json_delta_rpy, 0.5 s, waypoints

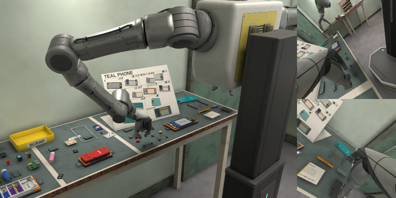R 370 -467 131, 0 0 -100, 100 -3 0, 104, tips 9 -10 133, 25 112 135, 7 113 135, -11 113 131. L 361 151 48, 0 0 -100, 4 100 0, 6, tips 17 -34 123, 18 -67 124, 7 -47 80, -11 -43 71. Base. Camera -518 901 697, 69 -62 -37, -66 -75 2

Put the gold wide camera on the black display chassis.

{"right": {"position": {"x": 0.2, "y": -0.1, "z": -0.2}, "index": {"index_x": 0.0, "index_y": -0.1, "index_z": 0.0}, "middle": {"middle_x": 0.0, "middle_y": -0.1, "middle_z": 0.0}, "ring": {"ring_x": 0.0, "ring_y": -0.1, "ring_z": 0.0}}, "left": {"position": {"x": -11.3, "y": 0.0, "z": -36.3}, "rotation": {"roll": 0.0, "pitch": 0.1, "yaw": -6.7}, "thumb": {"thumb_x": 0.1, "thumb_y": 0.2, "thumb_z": 0.0}, "index": {"index_x": -0.1, "index_y": 0.1, "index_z": -0.1}, "middle": {"middle_x": -0.1, "middle_y": -0.2, "middle_z": -0.6}, "ring": {"ring_x": 0.0, "ring_y": 0.0, "ring_z": 0.1}}, "base": {"forward": 0.1, "left": 0.0, "turn_left": 0.0}}
